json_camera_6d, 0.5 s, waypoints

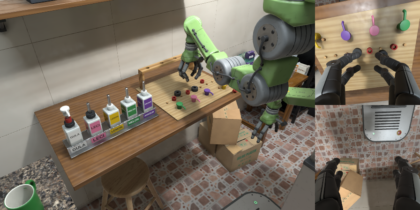R 583 154 1251, 4 81 58, -85 33 -41, 126, tips 18 -74 147, 18 74 147, -18 74 147, -18 -74 147. L 164 -145 1171, 3 82 58, -90 28 -35, 34, tips 19 25 147, 18 -25 147, -18 -25 147, -18 25 147. Base. Camera 1584, -3 -81 -58
{"right": {"position": [0.583, 0.154, 1.251], "rotation": [0.529, 0.476, -0.702, -0.848, 0.332, -0.414], "gripper": 0.126, "thumb": [0.018, -0.074, 0.147], "index": [0.018, 0.074, 0.147], "middle": [-0.018, 0.074, 0.147], "ring": [-0.018, -0.074, 0.147]}, "left": {"position": [0.164, -0.145, 1.171], "rotation": [0.441, 0.507, -0.741, -0.897, 0.276, -0.346], "gripper": 0.034, "thumb": [0.019, 0.025, 0.147], "index": [0.018, -0.025, 0.147], "middle": [-0.018, -0.025, 0.147], "ring": [-0.018, 0.025, 0.147]}, "base": [0.000, 0.000, 0.000]}

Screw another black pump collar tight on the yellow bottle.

{"right": {"position": [0.582, 0.154, 1.251], "rotation": [0.529, 0.477, -0.702, -0.848, 0.332, -0.414], "gripper": 0.126, "thumb": [0.018, -0.074, 0.147], "index": [0.018, 0.074, 0.147], "middle": [-0.018, 0.074, 0.147], "ring": [-0.018, -0.074, 0.147]}, "left": {"position": [0.200, -0.119, 1.221], "rotation": [0.602, 0.449, -0.661, -0.798, 0.369, -0.476], "gripper": 0.034, "thumb": [0.018, 0.024, 0.147], "index": [0.018, -0.025, 0.146], "middle": [-0.018, -0.025, 0.147], "ring": [-0.018, 0.024, 0.146]}, "base": [0.000, 0.000, 0.000]}
